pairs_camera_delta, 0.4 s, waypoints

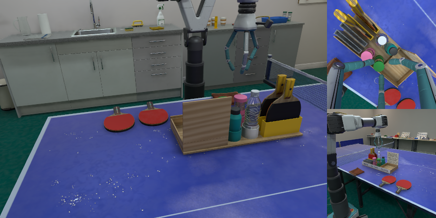R 300 -157 943, 3 91 42, -92 19 -35, 44, tips 0 -29 199, 25 14 200, -25 14 200. Base. Camera 576, -4 -90 -44

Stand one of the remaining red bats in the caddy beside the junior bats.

position x=-2 y=+2 z=-1 rotation rx=+0.1 ry=+0.0 rz=+0.0 grip=-1 thumb thumb_x=+0 thumb_y=+0 thumb_z=+0 index index_x=+0 index_y=+0 index_z=+0 middle middle_x=+0 middle_y=+0 middle_z=+0 | base forward=-2 left=+2 turn_left=-1.0
